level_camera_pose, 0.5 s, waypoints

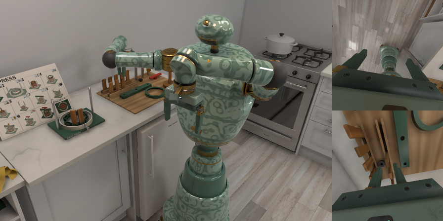R -275 756 1690, 0 100 0, 74 0 -67, 32. L 63 515 769, 0 100 0, -80 0 61, 110. Base. Camera 894, 1 52 85, 100 -2 0
R431689672500600500574500433032 L516629442500600500420500561110 B500500500

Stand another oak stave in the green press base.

R431698673500600500574500433032
